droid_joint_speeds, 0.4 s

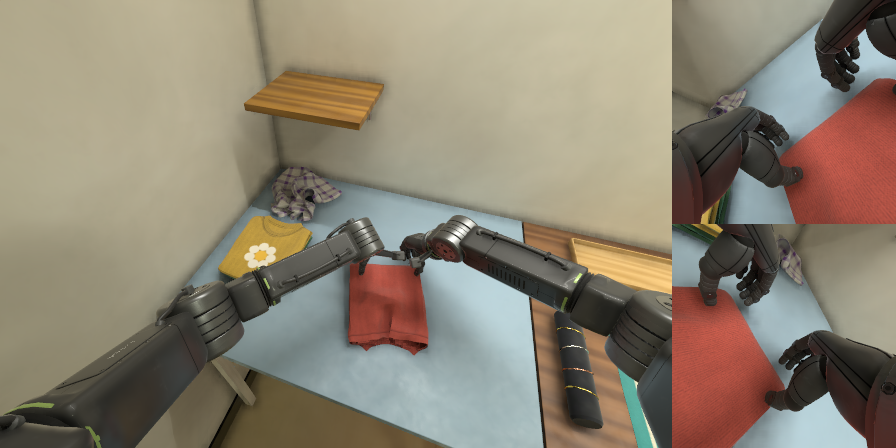R joints 61 34 -83 77 53 -45 28, 600 -138 36, -6 -3 -100, 91 42 -7, 40, tips 12 13 104, 17 65 105, 3 66 105, -11 66 102, -23 68 92. L joints 49 6 -65 68 17 -72 60, 591 -14 38, -7 0 -100, -100 -5 7, 40, tips 12 -13 104, 18 -66 105, 3 -66 105, -10 -66 102, -23 -68 92. Torso joints 775. Base. Camera 135 7 646, 69 6 -72, 9 -100 0

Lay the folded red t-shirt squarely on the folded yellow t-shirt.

[-0.07, -0.07, -0.01, -0.15, -0.02, 0.10, -0.05, 0.50, 0.000, 0.000, 0.000, 0.000, 0.000, 0.000, 0.000, 0.000, 0.000, 0.000, 0.000, 0.000, 0.000, 0.000, 0.000, -0.05, -0.05, -0.02, -0.16, -0.04, 0.15, -0.01, 0.51, 0.000, 0.000, 0.000, 0.000, 0.000, 0.000, 0.000, 0.000, 0.000, 0.000, 0.000, 0.000, 0.000, 0.000, 0.000, 0.000, 0.000, 0.000, 0.000]
